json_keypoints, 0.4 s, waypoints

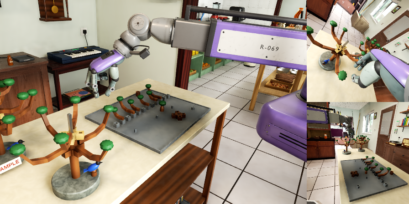R 489 493 251, 9 4 -99, 20 98 6, 19, tips 15 31 122, 24 65 123, 6 65 123, -8 31 78, -18 32 70. Base. Camera -132 765 531, 72 -55 -42, -59 -81 5
{"arm": {"points": [477.7, 488.0, 369.9, 484.8, 473.6, 249.4, 492.6, 512.1, 251.7], "thumb": [15.1, 30.6, 121.8], "index": [23.9, 65.2, 122.8], "middle": [6.1, 64.7, 122.8], "ring": [-8.4, 31.3, 78.0], "little": [-18.1, 32.0, 70.0]}, "base": [0.0, 0.0, 0.000]}

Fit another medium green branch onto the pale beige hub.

{"arm": {"points": [576.8, 372.5, 297.1, 588.4, 357.1, 177.1, 586.1, 395.7, 178.1], "thumb": [15.0, 30.9, 121.8], "index": [23.9, 65.3, 122.8], "middle": [6.0, 64.7, 122.8], "ring": [-8.2, 30.5, 77.1], "little": [-17.7, 32.3, 70.5]}, "base": [0.1, -0.2, 0.000]}
